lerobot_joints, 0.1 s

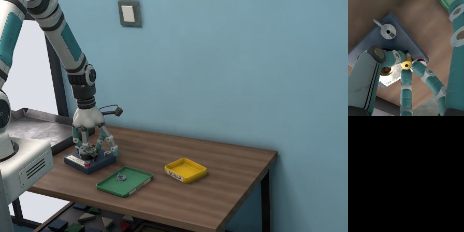R joints -3 37 113 -1 30 -150, 543 21 72, 0 -1 -100, -89 45 -1, 18, tips 0 -16 145, 89 -29 146, 11 14 146, -10 14 146, -89 -29 145. Torso joints 731. Camera -876 -909 852, 84 38 -38, 38 -92 -8
{"j1.pos": -2.6, "j2.pos": 37.3, "j3.pos": 112.7, "j4.pos": -0.6, "j5.pos": 29.8, "j6.pos": -150.0, "grip.pos": 11, "thumb_x.pos": 0.0, "thumb_y.pos": -16.3, "thumb_z.pos": 145.4, "index_x.pos": 88.9, "index_y.pos": -29.0, "index_z.pos": 145.5, "middle_x.pos": 10.8, "middle_y.pos": 13.6, "middle_z.pos": 146.3, "ring_x.pos": -9.7, "ring_y.pos": 14.4, "ring_z.pos": 145.7, "little_x.pos": -88.9, "little_y.pos": -28.9, "little_z.pos": 145.1, "t1.pos": 730.9}

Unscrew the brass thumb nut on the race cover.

{"j1.pos": -2.5, "j2.pos": 37.3, "j3.pos": 112.6, "j4.pos": -0.2, "j5.pos": 30.0, "j6.pos": -125.3, "grip.pos": 13, "thumb_x.pos": 0.0, "thumb_y.pos": -16.6, "thumb_z.pos": 145.4, "index_x.pos": 88.8, "index_y.pos": -29.0, "index_z.pos": 145.6, "middle_x.pos": 11.1, "middle_y.pos": 14.7, "middle_z.pos": 145.8, "ring_x.pos": -11.2, "ring_y.pos": 15.5, "ring_z.pos": 145.4, "little_x.pos": -89.0, "little_y.pos": -29.0, "little_z.pos": 145.0, "t1.pos": 730.9}
